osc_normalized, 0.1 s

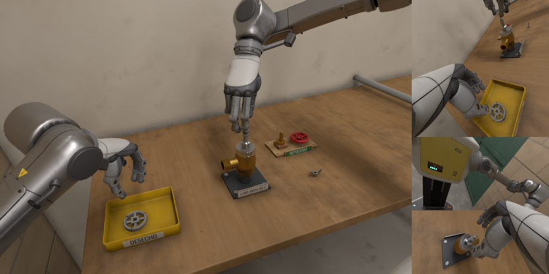R 535 40 204, 0 -2 -100, -75 66 -1, 56, tips 13 15 134, 25 86 135, 6 86 135, -11 43 71. L 503 334 124, 0 0 -100, -78 63 0, 36, tips 14 -24 134, 26 -77 136, 7 -77 136, -11 -43 72. Base. Camera 57 262 510, 81 -20 -55, -29 -96 -7

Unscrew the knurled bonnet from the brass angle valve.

[0.001, 0.004, -0.064, 0.004, 0.001, -0.231, -0.07, 0.000, 0.000, 0.000, 0.000, 0.000, 0.000, 0.000, 0.000, 0.000, 0.000, 0.000, 0.000, -0.001, -0.013, 0.044, 0.000, 0.000, 0.000, 0.43, 0.000, 0.000, 0.000, 0.000, 0.000, 0.000, 0.000, 0.000, 0.000, 0.000, 0.000, 0.000, 0.000, 0.000, 0.000]
